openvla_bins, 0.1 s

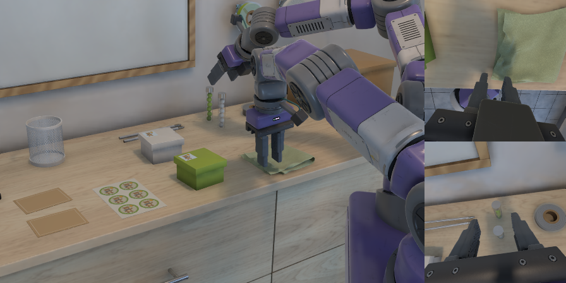R 27 -171 1551, -43 43 79, 80 -22 56, 55. L 129 36 1323, 4 88 48, 88 -26 40, 28. Camera 581, 1 -92 -38

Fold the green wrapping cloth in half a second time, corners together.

128 128 128 128 128 128 149 128 134 130 128 128 128 75
